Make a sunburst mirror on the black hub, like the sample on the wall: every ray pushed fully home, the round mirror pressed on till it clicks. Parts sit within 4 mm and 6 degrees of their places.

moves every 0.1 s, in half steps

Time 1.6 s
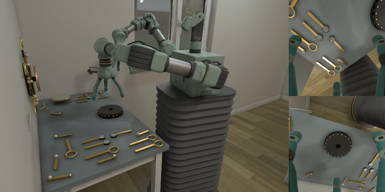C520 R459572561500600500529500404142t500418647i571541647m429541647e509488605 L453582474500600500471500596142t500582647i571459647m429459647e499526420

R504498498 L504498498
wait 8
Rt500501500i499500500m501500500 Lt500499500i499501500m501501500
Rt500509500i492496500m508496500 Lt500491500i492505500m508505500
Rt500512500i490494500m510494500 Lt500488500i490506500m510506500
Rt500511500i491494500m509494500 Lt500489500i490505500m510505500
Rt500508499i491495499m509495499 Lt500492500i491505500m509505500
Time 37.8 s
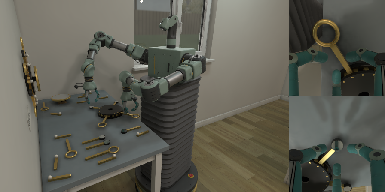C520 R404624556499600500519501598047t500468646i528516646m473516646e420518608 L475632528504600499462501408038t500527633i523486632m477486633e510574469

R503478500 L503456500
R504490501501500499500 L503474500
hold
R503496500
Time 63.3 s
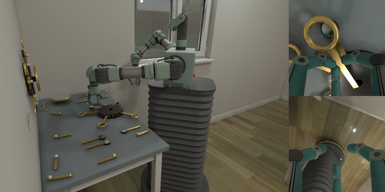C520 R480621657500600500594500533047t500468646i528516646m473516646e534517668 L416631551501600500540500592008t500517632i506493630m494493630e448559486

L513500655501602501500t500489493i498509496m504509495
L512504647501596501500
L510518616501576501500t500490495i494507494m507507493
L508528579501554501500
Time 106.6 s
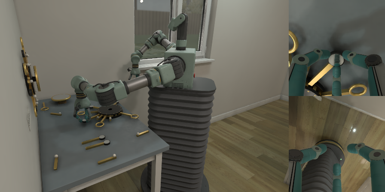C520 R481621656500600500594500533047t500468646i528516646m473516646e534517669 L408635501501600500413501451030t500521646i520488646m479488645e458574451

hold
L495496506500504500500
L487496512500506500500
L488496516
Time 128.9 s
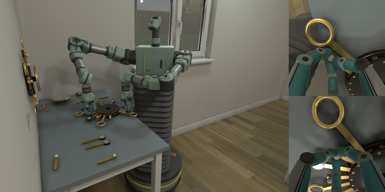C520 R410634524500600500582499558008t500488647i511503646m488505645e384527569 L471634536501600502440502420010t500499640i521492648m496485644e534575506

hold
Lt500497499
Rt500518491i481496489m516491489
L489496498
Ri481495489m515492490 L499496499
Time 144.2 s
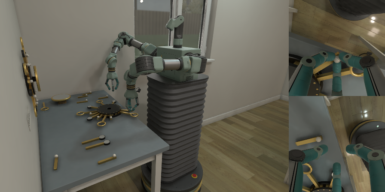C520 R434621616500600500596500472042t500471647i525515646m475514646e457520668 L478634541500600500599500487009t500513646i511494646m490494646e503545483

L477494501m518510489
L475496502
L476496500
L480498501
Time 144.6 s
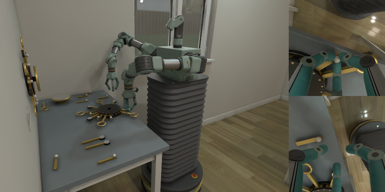C520 R434621616500600500596500472042t500471647i525515646m475514646e457520668 L474634542500600500599500487009t500513646i511494646m490494646e502545484

L486498501
L492498501
hold
hold
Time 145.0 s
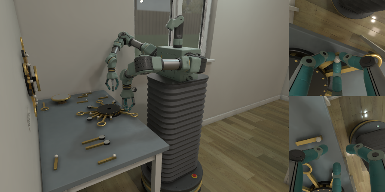C520 R434621616500600500596500472042t500471647i525515646m475514646e457520668 L472634542501600500599500487009t500513646i511494646m490495646e501545485

hold
R503500500 Lt500493496i491505495m509505495
R503504500 Lt500499500i499500500m501500500
R503506500 L501496499t500501500i501499500m499499500
R503506500 L501492499t500502500i502498500m498498500
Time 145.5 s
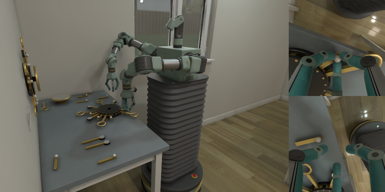C520 R434622616500600500596500473042t500471647i525515646m475514646e457520668 L472634542500600500599500487012t500515647i512494647m489494647e501545485

L503474500t500503499i503498499m497498499e501494499
L503456500t500507500i507496500m492495500
L504440498t500517499i514492500m485491500
L504438498t500520500i518489501m481489501
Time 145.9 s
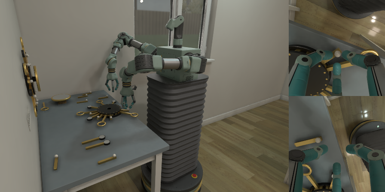C520 R434623616500600500596500472042t500471647i525515646m475514646e456521668 L471628542500600500599500487028t500523647i519490646m482490646e502542484

L506454500
Lt500507500
hold
hold
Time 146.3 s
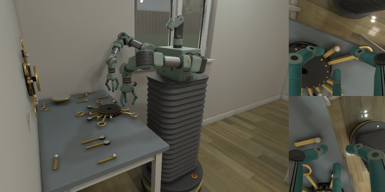C520 R434623616500600500596500472042t500471647i525515646m475514646e456521668 L472623542500600500599500487060t500538646i532481647m467481647e503538484

hold
hold
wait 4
B503502505
B510509518
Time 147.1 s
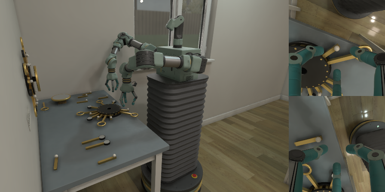C520 R433623615500600499596500473042t500471647i525515646m475514646e456521667 L472623541500600500599500488060t500538646i533481647m467481647e503538483

B520518537
B529526553
R502496486 B534530563
B534530563
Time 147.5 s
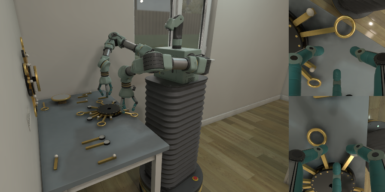C520 R425623579500600500599500488042t500471647i525515646m475514646e441520638 L474623511500600500600500503060t500538646i533481647m467481647e512538462

B529526554
L507492514 B520518537
B509509518
hold
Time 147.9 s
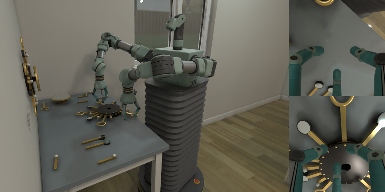C520 R424622557500600500600500497042t500471647i525515646m475514646e432521615 L478623494500600501599500512060t500538646i533481647m467481647e522538447

hold
hold
hold
hold
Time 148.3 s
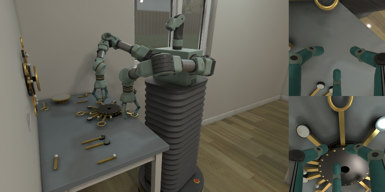C520 R423623559500600500600500497042t500471647i525515646m475514646e432521614 L477623496500600500599500512060t500538646i533481647m467481647e522538447

hold
hold
hold
hold
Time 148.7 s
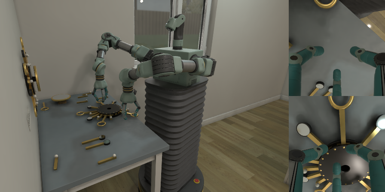C520 R423623558500600500600500497042t500471647i525515646m475514646e432521614 L478623495500600500599500512060t500538646i533481647m467481647e522538447

hold
hold
hold
R500502503500502500500 L503504497500494500500
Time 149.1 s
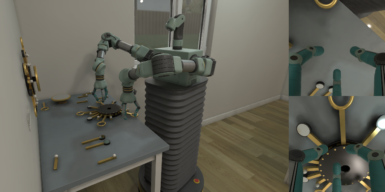C520 R423623558500600500600500497042t500471647i525515646m475514646e432521614 L478623495500600500599500512060t500538646i533481647m467481647e522538447

R496508507500504500500 L500510497500484500500
R484518518500510500500 L496518489500458500500
R472520526500516500500 L490522481500434500500
R461518535500522500500 L487520470500410500500
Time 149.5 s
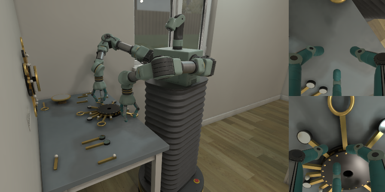C520 R420626561500600500600500491042t500471647i525515646m475514646e432523615 L476626493501600500593499536060t500538646i533481647m467481647e522541446

R454510540500524500500 L484512464499398501500
R453504541500526500500 L484504464499390501500
R452498543501526501500 L484500464499388501500
R453498544501528501500 L485498466500388500500
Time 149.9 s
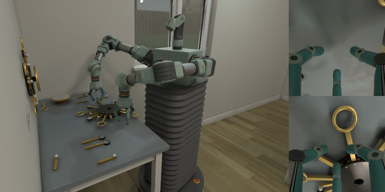C520 R411627568501600500597499476042t500471647i525515646m475514646e433526620 L473627487500600500555500584060t500538646i533481647m467481647e524545444

R452496543500528503500 L484498464500388500500
R452496546501528501500 L484498464500388500500e511530488
R450494544501526501500 L484498464500388500500
R453496544500526500500 L484498464500388500500
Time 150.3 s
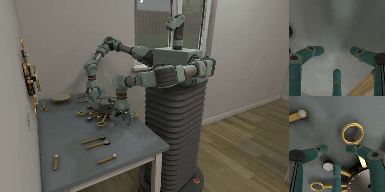C520 R403627575500600500592500461042t500471647i525515646m475514646e434528625 L470627481501600501493499600060t500538646i533481647m467481647e525549442

R452496543500528500500 L485496463499388501500
R452496543500528500500 L484498464499388501500
R452496543501528501500 L484498464499386501500
R453496544501526501500 L484498464500388500500
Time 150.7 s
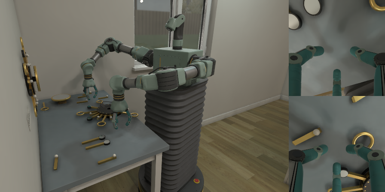C520 R394627582500600500585500447042t500471647i525515646m475514646e435530627 L467627475500600500434500575060t500538646i533481647m467481647e527553441

R453496544501526501500 L484498464500388500500
R454498543501526501500 L482496463500388500500
R456502538500524500500 L484496464500388500500
R468508530500520500500 L484498464500388500500e495528506
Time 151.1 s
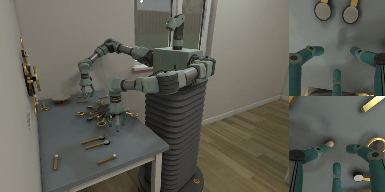C520 R386628589501600500576500435042t500471647i525515646m475514646e434532627 L463627469500600501402500521060t500538646i533481647m467481647e527556440

R477514523500514500500 L484498464500388500500
R491516513 L484498464500386500500
R498514506 L484498464500386500500
L484496464497388500500
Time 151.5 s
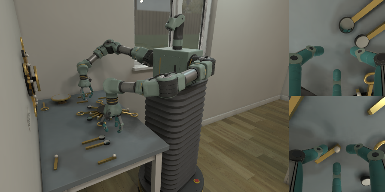C520 R384631591501600500573500432042t500471647i525515646m475514646e433534626 L460627463500600501410500457060t500538646i533481647m467481647e527560441

L484498464499388499500
L484498464497388500500
L484498464500388500500
L484496464499388501500
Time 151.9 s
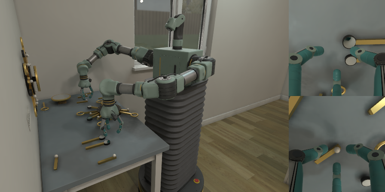C520 R384631591501600500573500432042t500471647i525515646m475514646e433535625 L457627457500600500454500411060t500538646i533481647m467481647e526562442

L484498464500388500500
L485500466500392500500
L485502468500398500500e486524522
L490510475499420501500e486524519
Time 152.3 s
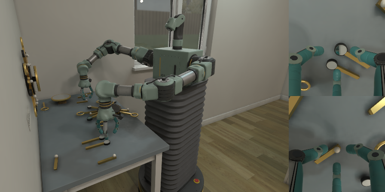C520 R384631591501600500573500432042t500471647i525515646m475514646e433535625 L454628451500600501514501401060t500538646i533481647m467481647e524564444

L495516482499442501500
R504496501 L499518492
L501514496500486500500
L503508500
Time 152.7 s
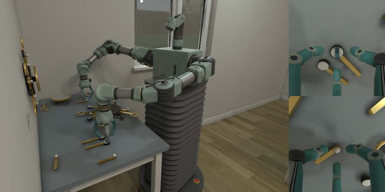C520 R384631591501600500573500432042t500471647i525515646m475514646e433535625 L453631449500600500532500405060t500538646i533481647m467481647e524568446

hold
hold
L504498501
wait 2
R504508501500500503500t500505500i496498500m504498500 L504518501t500496501i495503500m505503500
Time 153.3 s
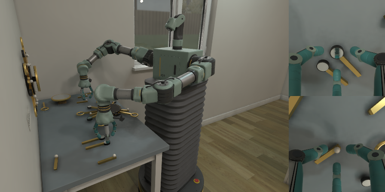C520 R384631591501600500573500432042t500471647i525515646m475514646e433535625 L453631449500600500532500405060t500538646i533481647m467481647e524568446

R504520501 L504536501499500501500
R506528502t500505500i496498500 L504544501t500495500m505503500
R504524501t500505500i496497500m504498500 L501534501t500494500i495503500m505503500
R504514501t500505500m504498500 Lt500494500i495503500m505503500
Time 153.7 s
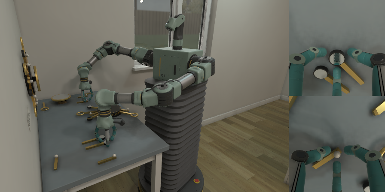C520 R384636591500600500573500432030t500478647i520512646m479512646e432536625 L453638449500600500532500405046t500531647i527485647m473485647e524572447

Rt500505500i496497500m504498500 L503506500t500495500i495503500m505503500
Rt500505500i496498500m504498500 L506502500t500494500i495502500m505503500
Rt500505500i496498500m504498500 Lt500494500i495502500m506503500
Rt500505500i496498500m504498500 Lt500494500i495502500m506503500
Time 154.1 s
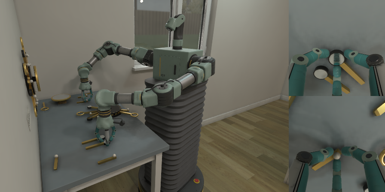C520 R384637591499600500573501432019t500484647i516509646m484510646e432537624 L452638450499600500532500405034t500525647i522487647m478488647e524572447

Rt500505500i496498500m504498500 Lt500494500i495503500m506503500
Rt500505500i496498500m504498500 Lt500496498i496503498m505503498
R503494500t500505500i496498500m504497500 L506502500t500491496i488507495m513507494
R503482500t500501500i496497500m500499500 L506490500t500486493i481511490m519511489
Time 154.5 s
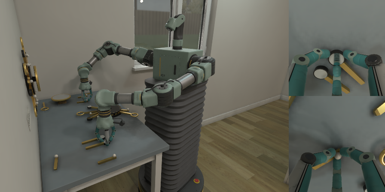C520 R384636591499600500573501432012t500489647i513508647m487508647e432537624 L452638450499600500532500405031t500523647i521488647m479488647e524572447

R504468501t500503498i495497497m505497497 L507476501t500484493i480511490m520512489
R510452501500494500500t500509495i489493493m512493493 L507454507500506500500t500485493
R521442500500486500500t500515491i483490488m519490488e517486526 L511440518500514500500m519511490
R544446496500466500500i483490489m519490488e523484534 L517442544500536500500
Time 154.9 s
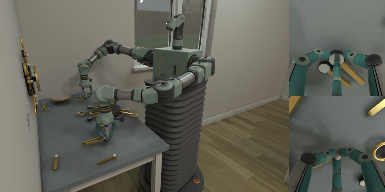C520 R385629591499600500576501435008t500490646i511506646m488507646e434534627 L453632451499600500528500404030t500522646i520488646m480489647e524569445

R565458493500446500500 L524454569500558500500
R584476489500426500500t500513493 L530474596500580500500
R596488488500414500500 L534486607500592500500
R601494488500408500500 L537494615501598499500
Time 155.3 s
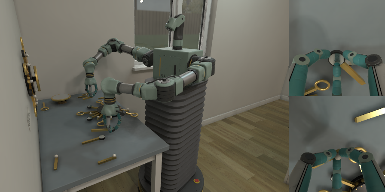C520 R398626589499600500596501471008t500490646i511506646m488507646e439532634 L457627466499600500484499401030t500522646i520488646m480489647e525565444

R604496488503406500500 L536496617500598500500
R604496488501406499500 L537498618500600500500
R603498487501406499500 L536500617500598500500e476498527
R600500487500410500500 L537502612501596499500
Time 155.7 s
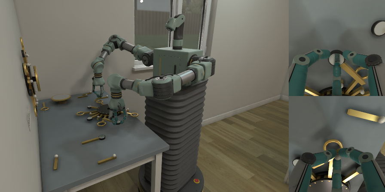C520 R414626587499600500597501525008t500490646i511506646m488507646e443525636 L463627486499600500433499426030t500522646i520488646m480489647e523563446

R593506489500416500500 L534508607501590499500
R575518491500434500500 L528520583500572500500
R553528494500454500500 L519530560500550500500
R531532495500474500500 L512534532500526500500
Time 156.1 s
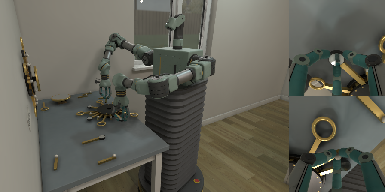C520 R426629585499600500581501558008t500490646i511506646m488507646e443523635 L467631499500600500409499458030t500522646i520488646m480489647e518564451

R515530498 L507530514
R506518500 L504520504
Ri483491489
L503500500
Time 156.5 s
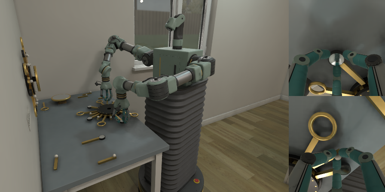C520 R427633585499600500579501561008t500490646i511507646m488507646e442527636 L467635500500600500408500460030t500522646i520488646m480489647e518567452

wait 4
L501496499
hold
hold
hold
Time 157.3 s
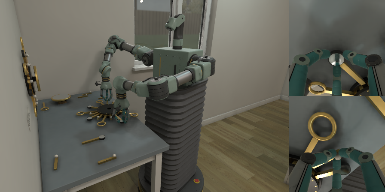C520 R427633585499600500579501561008t500490646i511507646m488507646e442527636 L467635500500600500408500460030t500522646i520488646m480489647e518567452

R501496496498488496500 L500496503500504500500
R501496493497478495500 L500496506499508499500
R501496490497478495500 L499496507
R504498490 L498498509
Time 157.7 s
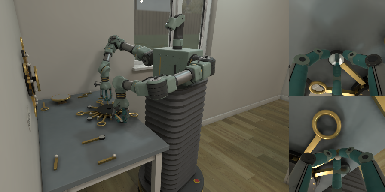C520 R427633584502600499573499568008t500490646i511507646m488507646e441527635 L467634501500600499407500463030t500522646i520488646m480489647e517566453

R505500488 L496502510
R508504488 L496504510
R506504490 L496506510
R508504491 L498504509
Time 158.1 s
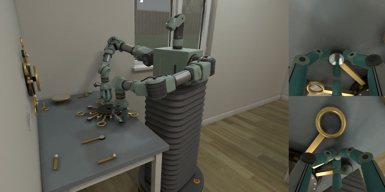C520 R427634582502600499572499569008t500490646i511507646m488507646e440529635 L465635502501600499407500463030t500522646i520488647m480489646e516567455

R506500490 L496502510
R508498488e492508491 L497498513
R507496483 L493496517
R510494480 L490494520
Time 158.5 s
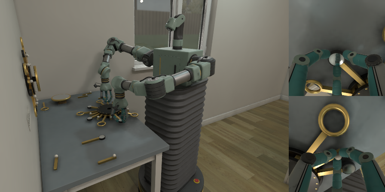C520 R428634580502600499572499569008t500491645i512507646m488508646e440530634 L464636505500600499407500463030t500522646i520488647m480489646e515567457

R511494472t499512494i482491489m519490488 L489494522
R511494472 L489496522
R510496477 L491498519
R509496481 L493498517
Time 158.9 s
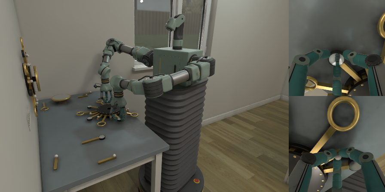C520 R429634576502600499572499569008t500491646i511507646m488508646e438532632 L462635508501600499407500463030t500522646i520488647m480489646e513567460

hold
R505496494
L500496503t500486494i480511489
hold
hold
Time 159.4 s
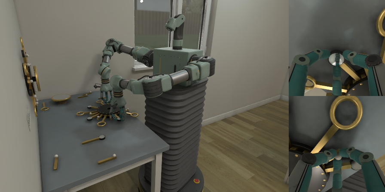C520 R429634575502600499572499569008t500491646i512507646m489508646e437532631 L461635509501600499407500463030t500522646i521488647m480489646e512567461

hold
Rt500506497i490495495m510494495 Lt500493497i489506495m510506495
Rt500499500i499500500m500499500 Lt500501500i499500500m501500500
Rt500498500i501501500m499501500 Lt500502500i501499500m499499500
Rt500497500i502501500m497501500 Lt500502500i502499500m497499500
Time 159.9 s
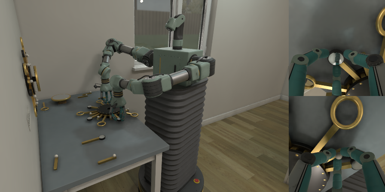C520 R429634574502600499572499569012t500489646i514509647m487509646e437532631 L461635509501600499407500463034t500524646i523487647m479488647e512567461

Rt500497500i502501499m497502500 L503498500t500503500i502499500m496498500
Rt500490500i506503499m493504500 Lt500507500i505497499m494497500
Rt500484500i513507499m488506500 Li505497499m495497500
Ri511506500m491504500 Li503498499
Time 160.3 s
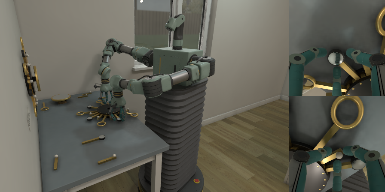C520 R429634574502600498572499569033t500477646i522513646m479513646e437532631 L461635509500600499407500463046t500531647i528484646m474485647e512567461

Rt500491501i506503501 Lt500502500m498499500
Rm497501501
hold
L503496500
R503492503 L503490500
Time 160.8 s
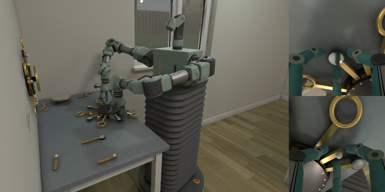C520 R429634574502600498572499569041t500472647i526515647m475515647e437532631 L461635509500600499407500463048t500532647i528484646m473484647e512567461

R503484503t500498500 L503480500
R502474504500504500500 L503468497500498500500
R498464509500510500500t500499500 L504458490500496500500
R486464522500528500500t500501500 L507458471500488500500
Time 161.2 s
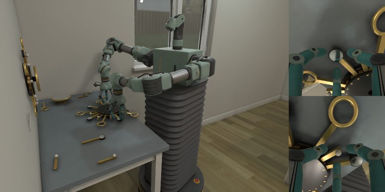C520 R429630575502600498575499567043t500470647i526515647m475515647e438530632 L461631508500600499408500462048t500532647i528484646m473484647e512564461

R470472543501554501500t500501500 L506466444500476500500
R456482562503582500500 L509478417500464500500
R444490576504600501500 L508488400501456501500
R440494583504610501500 L509494390501452501500
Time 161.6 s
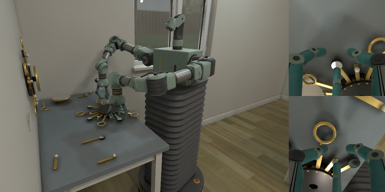C520 R421627585501600499596499527042t500471647i526515647m475515647e443527638 L462627495500600500417500444048t500532647i528484646m473484647e516562453

R437498586504614501500 L510498386501450501500
R436498588504614501500 L510498383500450500500
R436498588504614501500 L511498385500450500500
R436498588503614503500 L510498386499450501500
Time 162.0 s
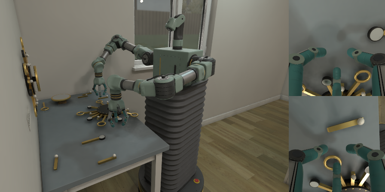C520 R410627599501600500593499462042t500471647i526515647m475515647e447525641 L463627476500600500436500423048t500532647i528484646m473484647e524562444

R437498586503614503500 L510498386499450501500
R437496586503614503500 L508498385500450500500e535510469
R437496586503614503500 L508498385500450500500
R437496586502614504500 L510498386500450500500
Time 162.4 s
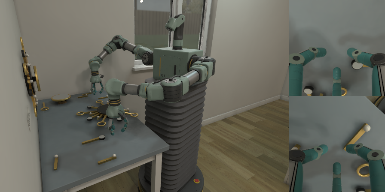C520 R399627614500600501550501413042t500471647i526515647m475515647e448526643 L464627457500600500461500408048t500532647i528484646m473484647e531563437

R436498588503614505500 L510498386499450501500
R436498588503614505500 L510496386499450501500
R437498586502614504500 L508496385500450500500
R439498585500612506500 L510498386500450500500
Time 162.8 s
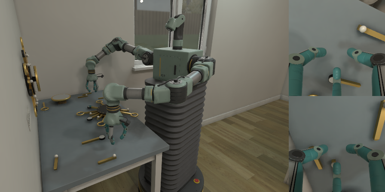C520 R388628628499600503486502401042t500471647i526515647m475515647e447531643 L465627438500600500489500401048t500532647i528484646m473484647e536563434

R440500580500610506500 L509500390500452500500
R449506570500594506500 L510506407499460501500
R464512553502570504500 L508514430499470501500
R481516534502544504500 L506518457499482501500
